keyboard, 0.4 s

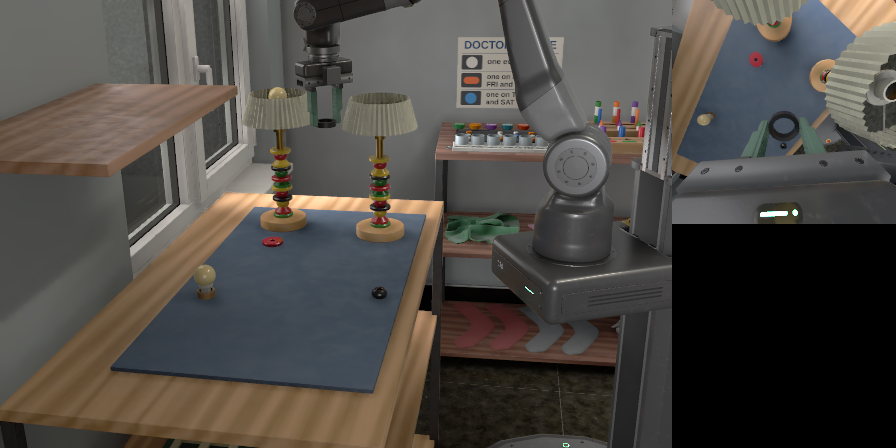R -31 390 1714, 0 100 0, 88 0 47, 42. Base. Camera 699, -1 34 94, 100 2 0

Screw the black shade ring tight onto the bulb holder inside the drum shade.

> d56 r50 w54 q8 x8
